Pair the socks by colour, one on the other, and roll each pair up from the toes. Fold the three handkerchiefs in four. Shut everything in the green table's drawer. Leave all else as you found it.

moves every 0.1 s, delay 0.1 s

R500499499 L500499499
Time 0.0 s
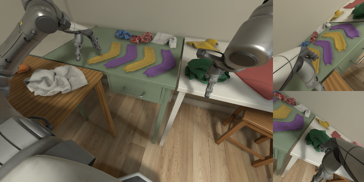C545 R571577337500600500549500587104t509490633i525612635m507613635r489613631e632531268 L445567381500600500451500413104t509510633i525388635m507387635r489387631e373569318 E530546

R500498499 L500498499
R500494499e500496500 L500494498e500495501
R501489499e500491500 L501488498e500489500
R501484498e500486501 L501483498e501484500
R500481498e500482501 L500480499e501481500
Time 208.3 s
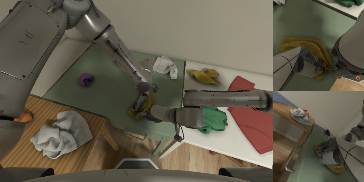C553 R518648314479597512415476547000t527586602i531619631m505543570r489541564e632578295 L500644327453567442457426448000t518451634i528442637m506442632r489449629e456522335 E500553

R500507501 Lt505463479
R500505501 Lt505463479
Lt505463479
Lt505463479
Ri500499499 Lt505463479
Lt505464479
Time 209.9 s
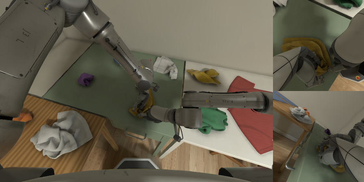C553 R518650314479597512415476547000t527586602i531619631m505543570r489541564e632579295 L501641328453567443457426448037t514475634i524420633m506423635r489424631e456520335 E500553

L504491506
L504488505i501501501m500498501
L504485504i501504501m500504500
L503484503i500505500m500507499e501492498
L501488501i500504500m500506499
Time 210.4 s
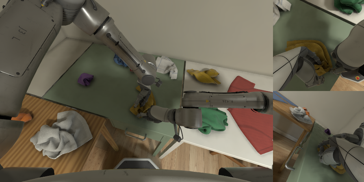C553 R518650314479597512415476547000t527586602i531619631m505543570r489541564e632579295 L503636331453567442457426448039t514475634i525421636m506419636r489423631e455517334 E500553

hold
Li500501500
hold
hold
L498496499504500497500
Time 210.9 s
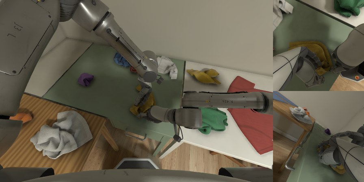C553 R518650314479597512415476547000t527586602i531619631m505543570r489541564e632579295 L503634331453567442457426448035t514475634i525424636m506424636r489423631e455516334 E500553

L496493498508500494500
L494491496511500492500
L494492495511500491500
L494493495511500490500e485485495
L494495495511500491500e469500502
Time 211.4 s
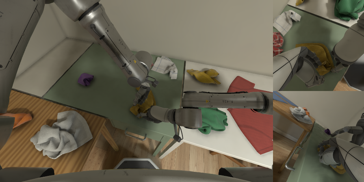C553 R518650314479597512415476547000t527586602i531619631m505543570r489541564e632579295 L502631331464582456448443436035t514475634i525424636m506424636r489423631e451505330 E500553

L493498494511500490500e457514507
L493499494512500489500e451523509
L492500493513500488500e450531507
L492501493514500488500
L493502493514500488500
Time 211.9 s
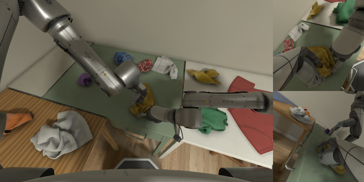C553 R518650314479597512415476547000t527586602i531619631m505543570r489541564e633579295 L499631329481595477440470426035t514475634i525424636m506424636r489423631e427516333 E500553

L493502493513500488500
L493504493513500489500
L493504494514500489500
L494505494514500489500
L494506495513500490500e475541493
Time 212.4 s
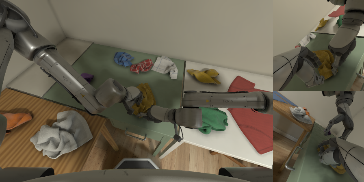C553 R518650314479597512415476547000t527586602i531619631m505543570r489541564e633579295 L497632327502600502437502423035t514475634i525424636m506424636r489423631e407539332 E500553

L495508495512500490500e480541491
L495510495512500490500e480541489
L495512495512500490500e480542487
L496512496512500491500e483539487
L497509497509500494500e491527491
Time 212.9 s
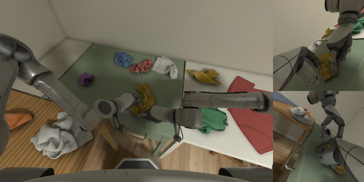C553 R518650314479597512415476547000t527586602i531619631m505543570r489541564e633579295 L496637325520595523440530426035t514475634i525424636m506424636r489423631e397560326 E500553

hold
hold
L500500500500500500500
hold
L499500499
hold
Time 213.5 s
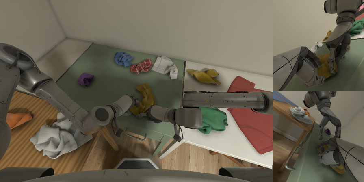C553 R518650314479597512415476547000t527586602i531619631m505543570r489541564e633579295 L496638325522594526441534427035t514475634i525424636m506424636r489423631e396563325 E500553

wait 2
L500503499i500502500m500502500r500501500
L500506499i500501500m500501500r500503500
L501508500t500492499i499505499m500503499
L501510500t500500501i500502500m500502500r500500501
L501510499t500499501r500500501
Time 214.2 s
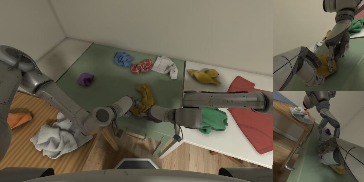C553 R518650314479597512415476547000t527586602i531619631m505543570r489541564e633579295 L496641325522594526441534427028t515471633i524427635m506426635r489426631e397566325 E500553

L501510499t500493498i500505499m500503499r500504500e503506500
L501509499t500499500i500499500m501500500r500501500e503504501
L500507499i500498500m500499500
L500504500
hold
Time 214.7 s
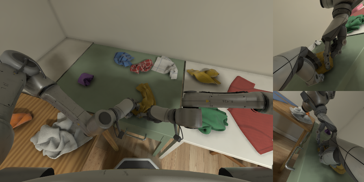C553 R518650314479597512415476547000t527586602i531619631m505543570r489541564e633579295 L497645325522594526441534427026t515469634i525427635m507427635r489427632e398568325 E500553

hold
Lt500501500i500501500m500502500r500503500
Lt500497500i500504500m500505500r500506500
L500502500r500506500
Lt500498501i500504500m500505500r500506500
Lt500499501i500504500m500505500r500506500
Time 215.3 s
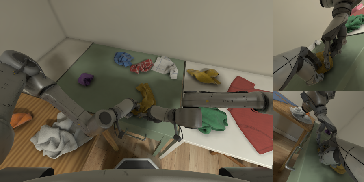C553 R518650314479597512415476547000t527586602i531619631m505543570r489541564e633579295 L497646326522594526440534427019t516466633i525430635m506431635r489432632e398569325 E500553

Lt500498501i500504500m500505500r500506499
Lt500497500i500505500m500505500r500506499
Lt501496500i500505500m500505500r500506500
Lt501496500i500505500m500505500
Lt501496500i500505500m500506500r500505500
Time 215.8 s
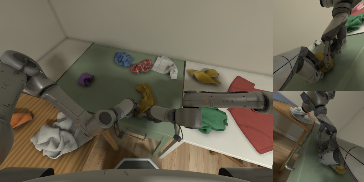C553 R518650314479597512415476547000t527586602i531619631m505543570r489541564e633579295 L497646326522594526441534427007t517462634i525437636m506439636r489442632e398569325 E500553

Lt501496501i500506500m500506500r500506500
Lt501496500i500506499m500506499
Lt501494500i500507500m500507499
Lt501493499i499506499
Lt501495499i499506499m500503498
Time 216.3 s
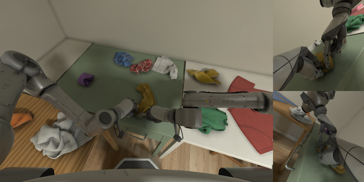C553 R518650314479597512415476547000t527586602i531619631m505543570r489541564e633579295 L497646326522594526441534427000t517459636i526443636m507443637r489448632e398569325 E500553

Lt502487496i498507498m500507497
Lt503472489i496514494m499511494
Lt505460480i494521489m498515492
Lt506457477i494524488m498516491
Lt506459478i494524488
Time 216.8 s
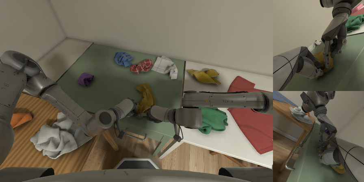C553 R518650314479597512415476547000t527586602i531619631m505543570r489541564e633579295 L497646326522594526441534427000t518455635i526443636m503447635r489449631e398569325 E500553

L500501500t505460478
Lt505461478m499513493
R500499499 L500502500t505461478
R500497499 L501502500t505461478
R501494498 L501502500t505461478
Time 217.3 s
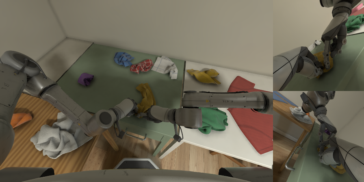C553 R518650314479597512415476547000t527586602i531619631m505543570r489541564e633579295 L497646326522594526441534427000t518454635i527443636m508446636r489449632e398569325 E500553

R503491498 Lt505461478
R505489498 L500503500t505461478
R508486499 L501503501t505461478
R511484499 Lt505461478
R516481500 Lt505461478
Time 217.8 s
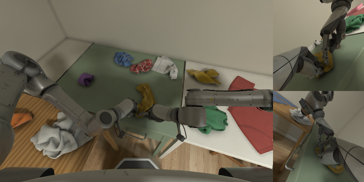C553 R521644314479597512415476547000t527586602i531619631m505543570r489541564e636572294 L497646326522594526441534427000t518454635i527443636m508446636r489449632e398569325 E500553

R519480501 L500503500t505461478
R512486501 Lt505461478
R504495500 Lt505461478
Lt505461478
Lt505461478
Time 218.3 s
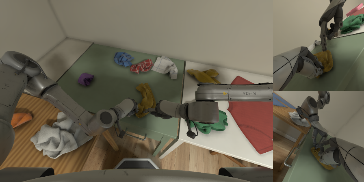C553 R527638314479597512415476547000t527586602i531619631m505543570r489541564e640563292 L497646326522594526441535427000t518454635i527443636m508446636r489449632e398569325 E500553

L500502500t505461478
R501500500 L501497501497500503500t505461478
R502499500 L502491502494500505500t505461478
R503499501 L503488502493500506500t505461479e510473511
R503499501 L503487502492500506500t505461478
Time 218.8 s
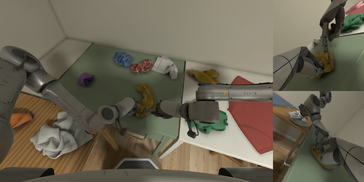C553 R528638315479597512415476547000t527586602i531619631m505543570r489541564e640563291 L498644327517597520439526425000t518454635i527443636m508446636r489449632e401563327 E500553

R503499501 L504488503490500508500t505461478i493525488
R503499502 L506490505488500510500t505461478
R504499502 L508491507487500511500t505461478
R504499502 L508492508487500511500t505461478m497514492e530454512
R504498502 L508494509487500511500t505461479
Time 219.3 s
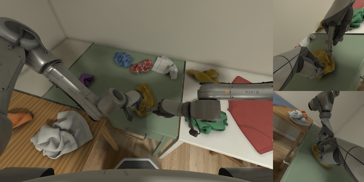C553 R530638316479597512415476547000t527586602i531619631m505543570r489541564e641560290 L500639329500600498437498423000t518454634i526443637m508446636r489449632e412543334 E500553

R504498502 L508496509487500511500t505461479
R505499502 L508497508488499510500t505461479
R505499503 L508498507489499509500t505461479
R504499503 L507499507490500509500t505462479
R503498502 L507500508490500509500t505462478
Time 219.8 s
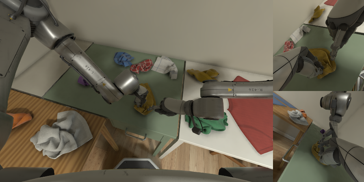C553 R533638318479597512415476547000t527586602i531619631m505543570r489541564e642557290 L504638333482595476440470426000t518453634i526442637m506445637r489449632e431524336 E500553

R504499502 L507501508490499509500t505462478
R505499502 L507501508490499509500t505462478e545478495
R504499502 L507501508490499509500t505462479e539489496
R503498502 L507501507490499508500t505462479e535495496
R503499502 L506502506491499508500t505462479
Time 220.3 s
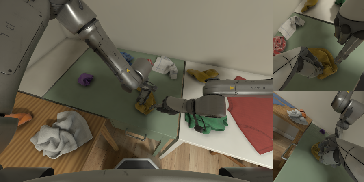C553 R535637320479597512415476547000t527586602i531619631m505543570r489541564e642554289 L508639337468585458447447433000t518453634i526442637m506445637r489449632e452515334 E500553

R503499502 L505503506491499508500t505462479
R503499502 L505504505491499507500t505462478
R502499501 L505506504491499507500t505462478
R502499501 L505507505491500507500t505462478
L505507504491500507500t505462479
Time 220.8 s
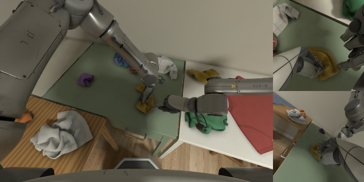C553 R537637321479597512415476547000t527586602i531619631m505543570r489541564e643551289 L511642339458572444456430443000t518453634i526442637m506445637r489449632e459525335 E500553

R501499500 Lt505462479
L500501499499500502500t505462478
L499499499t505462478
L499499499500500500500t505462478
Lt505462478
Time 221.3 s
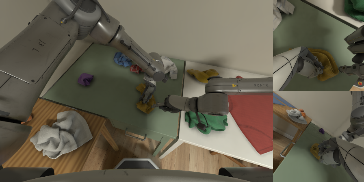C553 R538637321479597512415476547000t527586602i531619631m505543570r489541564e643551289 L511642340455567441459426447000t518453634i526442637m506445637r489449632e461529335 E500553

R497500500 Lt505462478
R490502504 Lt505462478
R483505508 L499500499500499500500t505462479
R483507509 Lt505462479
R486508508 L500501500500499500500t505462478
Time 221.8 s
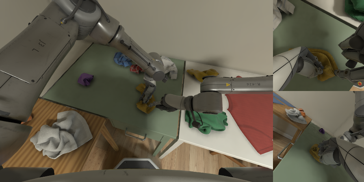C553 R532639324479597512415476547000t527586602i531619631m505543570r489541564e639555293 L511643340456567440460426447000t518453634i526442637m506445637r489449632e461529335 E500553

R491509505 Lt505462478
R494510501 L500501499500499500500t505462478
R496512501 Lt505462478
R497513501 L500501499500499500500t505462478
R498514500 Lt505462478
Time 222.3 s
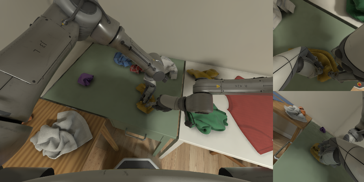C553 R530646326479597512415476547000t527586602i531619631m505543570r489541564e637562296 L512644340456567440461426446000t518453634i526442637m506445637r489449632e461530335 E500553

R498514500 L499500499500499500500t505462478
R498509499 Lt505462478
Lt505462478
Lt505462478
Lt505462478
Lt505463480
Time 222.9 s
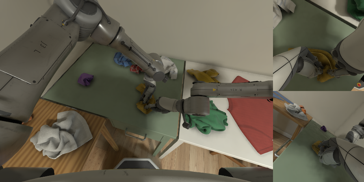C553 R529650326479597512415476547000t527586602i531619631m505543570r489541564e636565296 L512644340457567439461426446000t518453634i526442637m506445637r489449632e461530335 E500553

Lt502475488i496516493m500507495r500494501
Lt499501497i498497498m501491498r500486501
R499500499 Lt497519500i499485500m500485500r500483500
Lt496524501i499482500m500481500r500481500
Ri500499500 Lt497520501i500486499m500483499r500488499
Lt499507500m500483500
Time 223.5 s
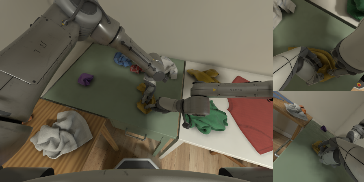C553 R529650327479597512415476547000t527586602i531619631m505543570r489541564e636565296 L512643340457567439461426445028t515474634i525427636m506432633r489425632e461530336 E500553

Li500494499m500484501
Lm500484502
Ri500499500 Li500496501m500483503
Li500496501m500483504
L499502499m500482505
L498502498m501482505
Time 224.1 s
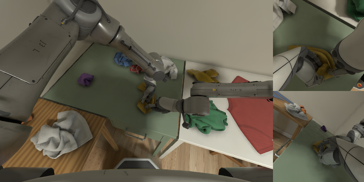C553 R529650327479597512415476547000t527586602i531618631m505543570r489541564e636565296 L512643341457567440461426445033t514475634i524424635m506428633r489424631e461529336 E500553

L498501498i500497501m501482504
L498501498499500500500m501482504
Ri500500501 L499500499
L499499500i501499501m501483503
Ri500499501 L500498501i501500501
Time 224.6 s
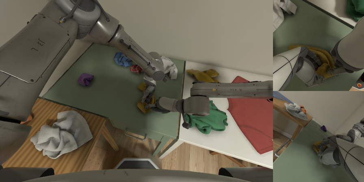C553 R529650327479597512415476547000t527586602i531619631m505543570r489541564e636565296 L512642340457568440461426445037t514475634i525422636m507422636r489424631e461528336 E500553

L502496502i500502500e504500499
L502494504m500489501
L502491504i500502499m500493500
L502487503m500499500
L501484502501500500500m500503500
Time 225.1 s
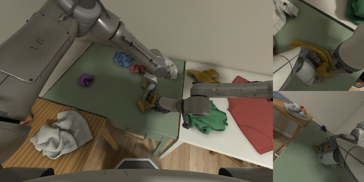C553 R529650326479597512415476547000t527586602i531618632m505543570r489541564e636565296 L513638342457567439461426445041t514475634i525424635m507411637r489424631e461526335 E500553

L498485500505500497500m499511498
L496487498509499493500m499511498
Ri501500499 L494489496511499492500
Ri500500499 L493490495512499492500
L493493494512499492500m500501500
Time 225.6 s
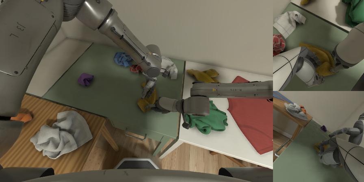C553 R529650326479597512415476547000t527586602i531618631m505543570r489541564e636565296 L512632342465580451455440434035t514475634i525424635m506423635r489424631e457512332 E500553

L493495493512499492500e492480494
L493497492512499491500e479493500
L492499491513499490500e464508507
L491501490514499490500e455522511
L492501490515499490500e453531511
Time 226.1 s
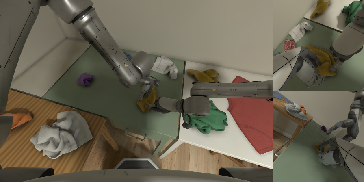C553 R529650327479597512415476547000t527586602i531618631m505543570r489541564e636565296 L509631339480594471448465422034t514475634i525424635m506424635r489424631e444510333 E500553

L492502490515499489500e455537509
L493502490514499489500
L493503490514498490500
L492504491515498490500
L493505491515499491500
